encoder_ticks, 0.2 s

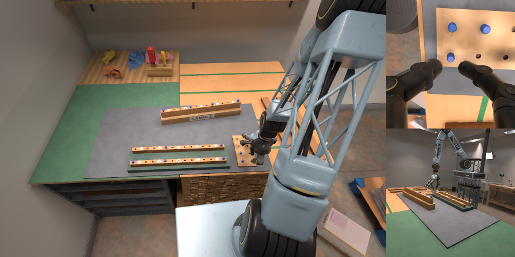R joints 26 36 3 138 -9 7 -11, 446 -167 86, 0 1 -100, 100 -7 0, 21, tips 0 -23 176, 30 125 157, 0 21 178, -30 124 157. Torso joints 727. Camera 14 193 939, 60 -7 -80, -11 -99 0
2343,2453,2077,3617,1940,2125,1928,21,0,-23,176,30,125,157,0,21,178,-30,124,157,727

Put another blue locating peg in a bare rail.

2340,2472,2067,3613,1936,2108,1926,20,0,-24,176,30,124,158,0,21,178,-30,124,157,727
